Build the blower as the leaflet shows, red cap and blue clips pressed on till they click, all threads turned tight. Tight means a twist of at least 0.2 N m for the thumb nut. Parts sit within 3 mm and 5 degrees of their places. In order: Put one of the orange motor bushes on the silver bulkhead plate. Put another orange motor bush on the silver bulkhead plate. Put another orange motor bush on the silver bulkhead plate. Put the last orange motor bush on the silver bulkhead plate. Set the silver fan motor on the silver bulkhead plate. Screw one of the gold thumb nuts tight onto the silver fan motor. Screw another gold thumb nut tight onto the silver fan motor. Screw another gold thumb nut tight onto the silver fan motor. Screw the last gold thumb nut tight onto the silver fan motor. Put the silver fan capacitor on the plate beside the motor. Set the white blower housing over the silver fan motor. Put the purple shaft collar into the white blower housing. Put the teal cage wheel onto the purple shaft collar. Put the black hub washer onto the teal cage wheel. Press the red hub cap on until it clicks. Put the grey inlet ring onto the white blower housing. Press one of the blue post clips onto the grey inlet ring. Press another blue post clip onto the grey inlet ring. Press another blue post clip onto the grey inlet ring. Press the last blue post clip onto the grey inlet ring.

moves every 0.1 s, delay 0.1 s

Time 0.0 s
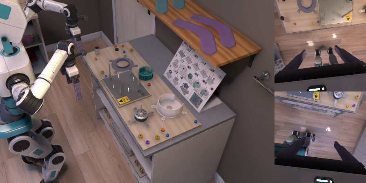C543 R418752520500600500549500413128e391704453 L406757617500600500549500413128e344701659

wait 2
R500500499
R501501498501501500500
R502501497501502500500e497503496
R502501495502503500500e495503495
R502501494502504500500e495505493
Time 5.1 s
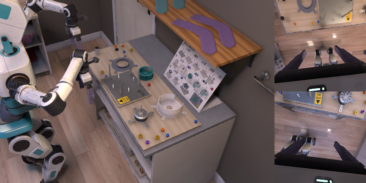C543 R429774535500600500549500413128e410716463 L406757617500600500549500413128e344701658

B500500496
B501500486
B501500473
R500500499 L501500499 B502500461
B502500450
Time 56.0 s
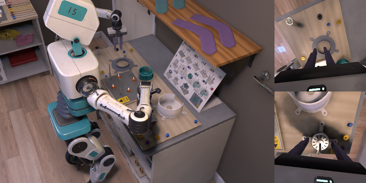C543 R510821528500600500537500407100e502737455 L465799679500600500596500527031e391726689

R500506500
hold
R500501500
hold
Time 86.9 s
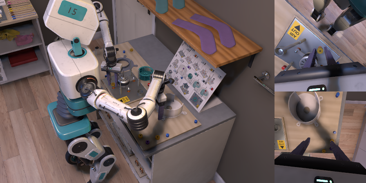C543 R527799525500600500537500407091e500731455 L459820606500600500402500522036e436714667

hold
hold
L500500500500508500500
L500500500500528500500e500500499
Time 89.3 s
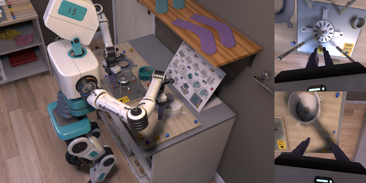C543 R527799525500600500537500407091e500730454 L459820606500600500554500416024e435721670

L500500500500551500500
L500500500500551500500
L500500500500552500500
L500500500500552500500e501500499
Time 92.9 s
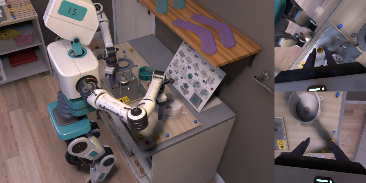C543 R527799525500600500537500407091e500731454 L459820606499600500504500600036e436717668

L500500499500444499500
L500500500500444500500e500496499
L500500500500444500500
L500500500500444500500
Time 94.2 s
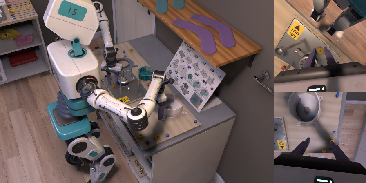C543 R527799525500600500537500407091e500731455 L459820606500600500402500522035e436714667

hold
hold
L500500500500508500500
L500500500500528500500
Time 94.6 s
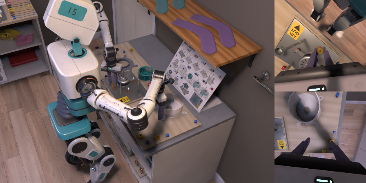C543 R527799525500600500537500407091e500731455 L459820606500600500403500523024e436715667

L500500500500545500500
L500500500500551500500e501503500
L500500500500551500500
L500500500500552500500
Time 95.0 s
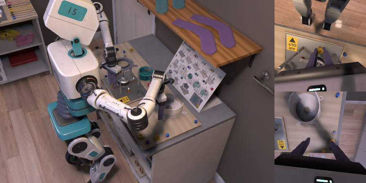C543 R527799525500600500537500407091e500730455 L459820606500600500437500578024e436716668

L500500500500552500500e500502500
L500500500500552500500
L500500500500552500500
L500500500500552500500
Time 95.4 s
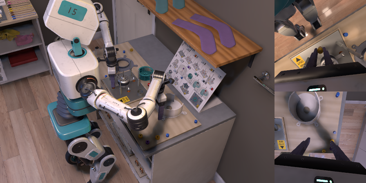C543 R527799525500600500537500407091e500731454 L459820606500600500511500599024e435718668

L500500500500552500500e501501499
L500500500500552500500
L500500500500552500500
L500500500500551500500
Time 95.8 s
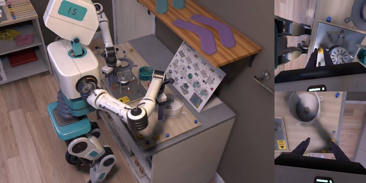C543 R527799525500600500537500407091e500730454 L459820606500600500578500562024e435719669

L500500500500551500500e500500500
L500500500500552500500
L500500500500552500500
L500500500500552500500e500501500
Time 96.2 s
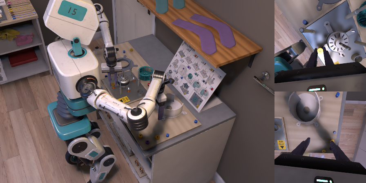C543 R527799525500600500537500407091e500731454 L459820606500600500599500489024e435720669

L500500500500552500500
L500500500500552500500
L500500500500552500500e500500501
L500500500500552500500
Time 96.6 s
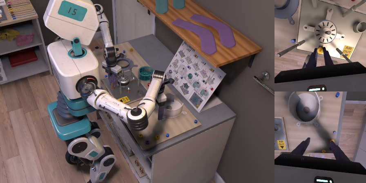C543 R527799525500600500537500407091e500731455 L459820606500600500563500422024e435720670

L500500500500552500500
L500500500500552500500
L500500500500552500500e500500500
L500500500500552500500
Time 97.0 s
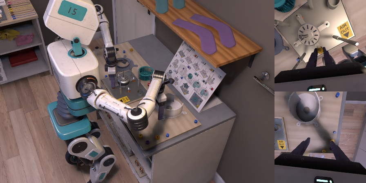C543 R527799525500600500537500407091e500730454 L459820606500600500489500401024e435721670

L500500500500552500500
L500500500500551500500e500500500
L500500500500543500500
L500500500500524500500
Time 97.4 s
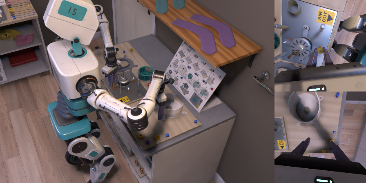C543 R527799525500600500537500407091e500730455 L459820606500600500423500436024e435722670

hold
hold
L500500500500500500512
hold
hold
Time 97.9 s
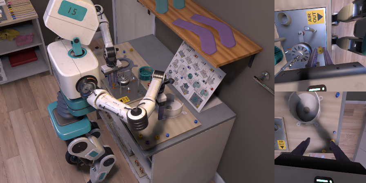C543 R527799525500600500537500407091e500730455 L459820606500600500415500447024e435722670

hold
hold
hold
L500500500500498500500
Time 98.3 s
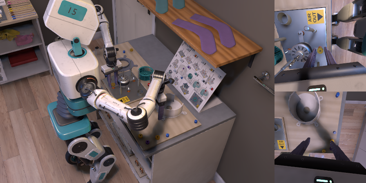C543 R527799525500600500537500407091e500730455 L459820606500600500415500447036e435722670

L500500500500481500500
L500500500500459500500
L500500500500447500500e500497499
L500500500500444500500
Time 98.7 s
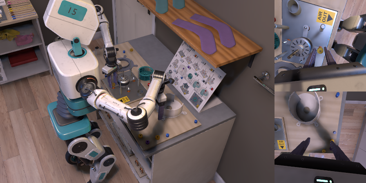C543 R527799525500600500537500407091e500731455 L459820606500600500453500412036e435722670

L500500500500444500500
L500500500500444500500e500497499
L500500500500444500500
L500500500500445500500
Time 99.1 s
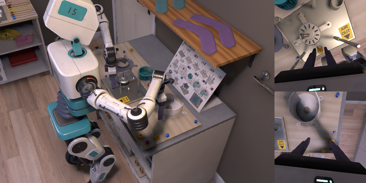C543 R527799525500600500537500407091e500731455 L459820606500600500535500406036e435721670

L500500500500445500500e500498500
L500500500500444500500
L500500500500444499500
L500500500500444499500e500497499
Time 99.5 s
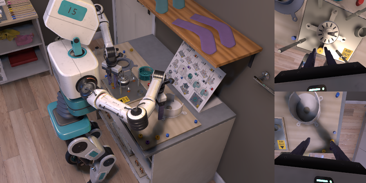C543 R527799525500600500537500407091e500730455 L459820606500600500593500464036e435720669

L500500500500444500500
L500500500500444500500e500497499
L500500500499444500500
L500500500499444500500e499497499
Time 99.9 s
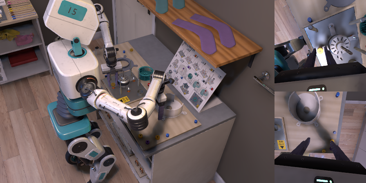C543 R527799525500600500537500407091e500731455 L459820606500600500589500546036e435719669

L500500500500444500500
L500500500501445500500
L500500500500445500500
L500500500500444499500e500496498
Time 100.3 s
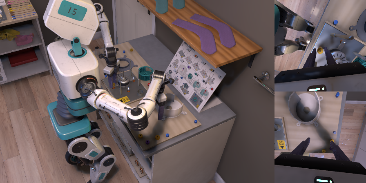C543 R527799525500600500537500407091e500730454 L459820606500600500525500597036e436718669

L500500500500444500500
L500500499500444500500
L500500500500444500500e501495496
L500500500500444500500
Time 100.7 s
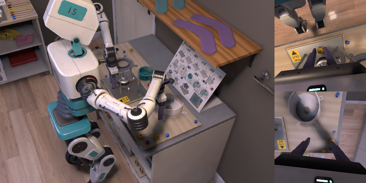C543 R527799525500600500537500407091e500730454 L459820606500600500444500583036e436717668

L500500500500444500500
L500500500500446500500
L500500500500463500500
hold
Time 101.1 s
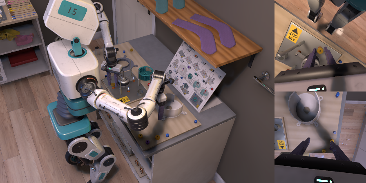C543 R527799525500600500537500407091e500730455 L459820606500600500403500524036e436716667

L500500500500498500500
hold
L500500500500500500464
hold
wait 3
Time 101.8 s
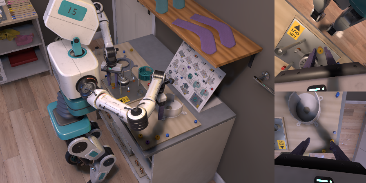C543 R527799525500600500537500407091e500730455 L459820606500600500402500522025e436716667

hold
L500500500500501500500e500496498
L500500500500517500500
L500500500500538500500
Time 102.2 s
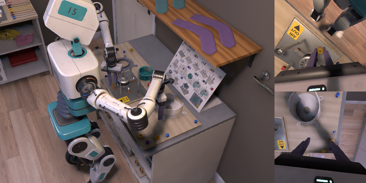C543 R527799525500600500537500407091e500731455 L459820606500600500403500525024e436715667

L500500500500548500500
L500500500500550500500e500502501
L500500500500550500500
L500500500500551500500
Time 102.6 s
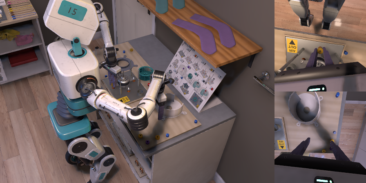C543 R527799525500600500537500407091e500730455 L459820606500600500436500577024e436716668

L500500500500551500500
L500500500500550500500e500500500
L500500500500550500500
L500500500500551500500
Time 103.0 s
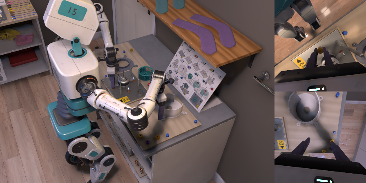C543 R527799525500600500537500407091e500730455 L459820606500600500516500599024e436718668

L500500500500551500500
L500500500500551500500e500501500
L500500500500550500500
L500500500500550500500
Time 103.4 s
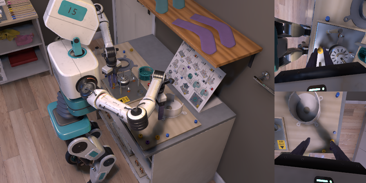C543 R527799525500600500537500407091e500731455 L459820606500600500580500559024e435719669

L500500500500551500500e501501499
L500500500500551500500
L500500500500550500500
L500500500500550500500
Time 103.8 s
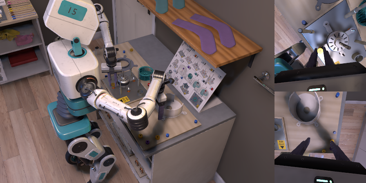C543 R527799525500600500537500407091e500730455 L459820606500600500600500497024e435719669

L500500500500551500500e500500500
L500500500500551500500
L500500500500550500500
L500500500500550500500e500501500
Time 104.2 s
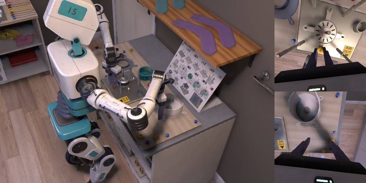C543 R527799525500600500537500407091e500730455 L459820606500600500570500428024e435720670

L500500500500545500500
L500500500500537500500
L500500500500529500500
L500500500500522500500
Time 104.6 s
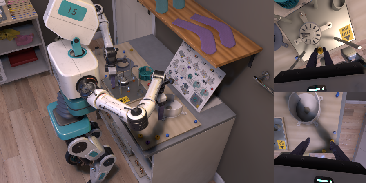C543 R527799525500600500537500407091e500731454 L459820606500600500513500401024e435721670

L500500500500513500500
hold
hold
R500500500500501500460 L500500500500502500512
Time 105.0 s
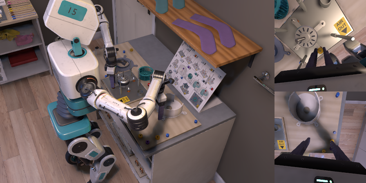C543 R527799525500600500537500407091e500731454 L459820606500600500493500400025e435722670

R500500500500501500460
R500500500500500500460
hold
R500500500500500500466
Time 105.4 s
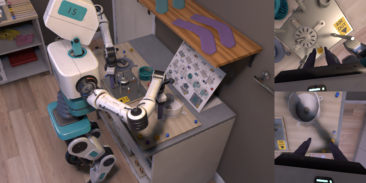C543 R527799525500600500536500407070e500731455 L459820606500600500492500400037e435722670

hold
L500499500
R497496498 L500492500
R494491494 L500481500e494486499
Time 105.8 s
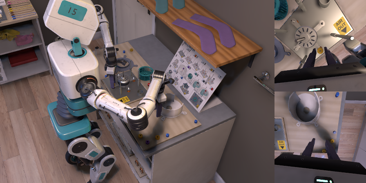C543 R526798525500600500536500407046e500731454 L459819606500600500491500400037e435721670

R487499488500501500500 L500468501
R480512481500503500500 L499458503500499500500
R475522477500503500500 L498453507500497500500
R474524476500503501500 L498450512500496500500
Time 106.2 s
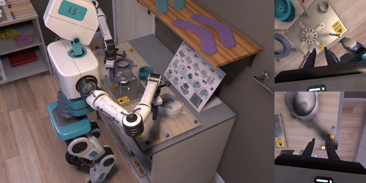C543 R520801518501600500533500406046e495734449 L459805607500600499493500400037e430714671

R474525476500503501500 L497453520500495501500e467483510
R474525476499503500500 L496459529501493501500
R477524479499503500500 L495474539501489501500
R482522483 L493490548500486501500
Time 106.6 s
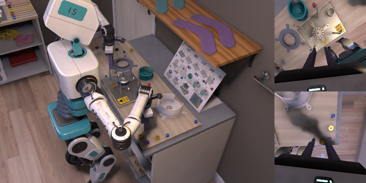C543 R508813507500600500529500404046e479745437 L457785619500600500505500400037e411708678

R489518490500501500500 L493499553500485500500e456516519
R494514495 L493502554501485500500e458516515
R498508497 L493507553501485501500e463519512
R500504499 L493513552501486501500e467522510
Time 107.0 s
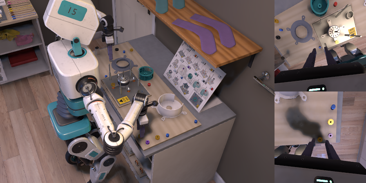C543 R504819504500600500528500404046e474748435 L454785642500600499527499404037e392717686

L493516552501486500500e468523508
R500500500 L493518551501486500500e472520505
L494518545501487500500
R500500500 L496517538501489500500
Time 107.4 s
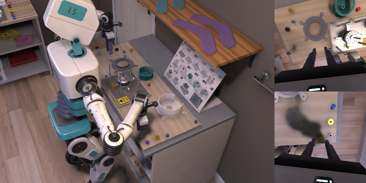C543 R504819504500600500528500404046e474748435 L451793663500600499546499411037e379726688

L497516526502493500500
L498515514502497500500
L500510505501499500500
hold
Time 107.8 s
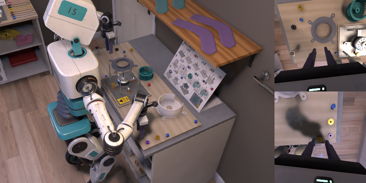C543 R504819504500600500528500404046e474748435 L450799671500600500551500414037e377729689

L500501500
hold
hold
R500502500500497500500
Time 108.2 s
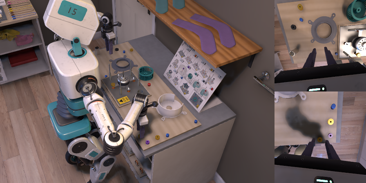C543 R504819504500600500528500404046e474748435 L450799671500600500552500414037e377729689

R500506501500494501500
R500513501500494501500
R500517501500495500500
R499515501
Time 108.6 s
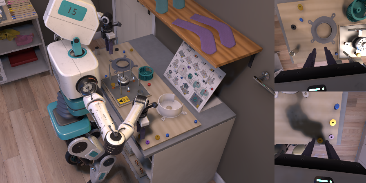C543 R504823504499600500535500406046e475747435 L450799671500600500552500414037e377729689

R499511500
R500506500
R500503500
hold
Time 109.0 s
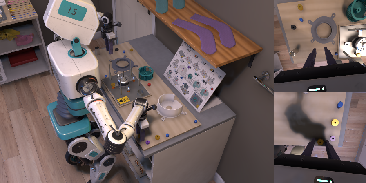C543 R504828504500600500536500407046e476747436 L450799671500600500552500414037e377729689

hold
hold
R500499500500500500460
R500500500500500500460
R500500500500499500460
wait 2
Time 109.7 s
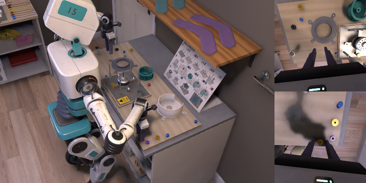C543 R504828504500600500537500407036e476747436 L450799671500600500552500414037e377729689

R500500500500500500474
hold
hold
R500495501
R500486502
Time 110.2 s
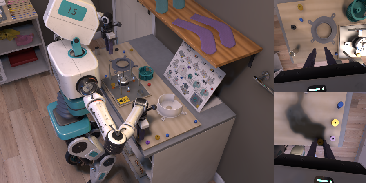C543 R504827504500600500537500407026e476747436 L450799671500600500552500414037e377729689

R499479510500497500500
R497476524499492500500
R495477537499487500500
R492481546500483500500
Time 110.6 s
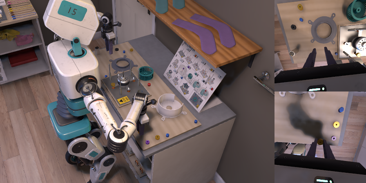C543 R504820509500600500542500409026e481745438 L450799671500600500552500414037e377729689

R489484550501482500500
R488485551501482501500e545472548
R488485552501482501500e540471554
R489484552501482500500
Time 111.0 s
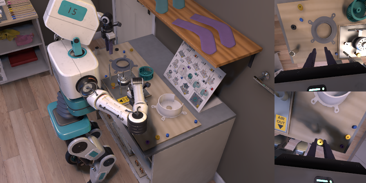C543 R499811533500600499567499426026e507730463 L450799671500600500552500414037e377729689

R489484552501482500500
R490485552501481501500
R490485552501481501500e514484556
R490485552501482500500e509486555
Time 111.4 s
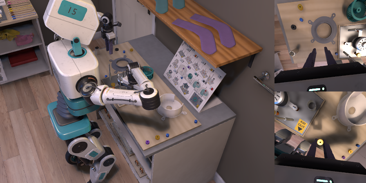C543 R494804556500600499585500447026e516722489 L450799671500600500552500414037e377729689

R490484552501482500500e504488554
R490485551501482500500e500491552
R490485552501482500500e497493550
R490487552501481500500e494497550
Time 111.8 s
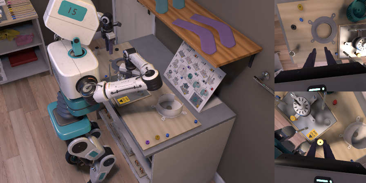C543 R490798576500600499595500469026e517719507 L450799671500600500552500414037e377729689

R491500545501484500500e494504544
R494522535501488500500e496512535
R497537522501492500500e499518524
R499539510e502521513
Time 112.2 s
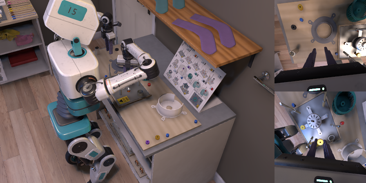C543 R486799595500600499600500493026e514720527 L450799671500600500552500414037e377729689

R500532502501499499500 L500500500
R500522499
R500512499
R500505500
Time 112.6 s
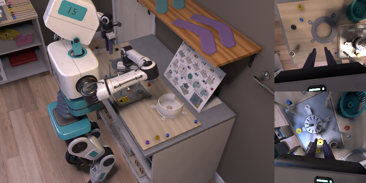C543 R485814598500600500600500497026e515728532 L450799671500600500551500414037e377729689

R501502500
hold
hold
hold
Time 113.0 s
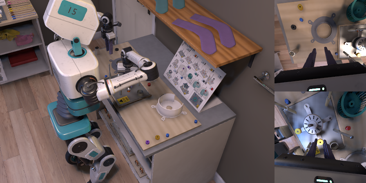C543 R485815598500600500600500497026e515728532 L450799671500600500552500414037e377729689

R500500500
R500502499
R500504499
R500505500
R500506500
